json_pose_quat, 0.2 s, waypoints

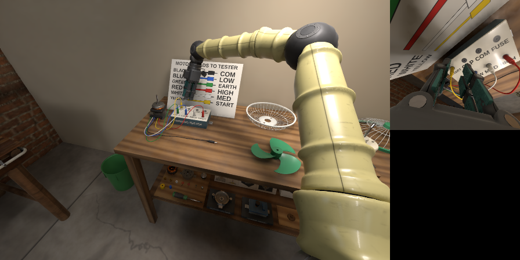R 914 -299 124, 0 27 -96, -100 6 2, 30. Head -21 37. Camera 132 -33 510, 74 -29 -61, -37 -93 0
{"arm": {"position": [0.914, -0.299, 0.124], "rotation": [0.094, -0.677, 0.723, 0.102], "gripper": 0.030}, "head": [-0.375, 0.651]}

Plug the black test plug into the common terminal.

{"arm": {"position": [0.858, -0.312, 0.159], "rotation": [-0.033, -0.644, 0.763, 0.034]}, "head": [-0.373, 0.651]}
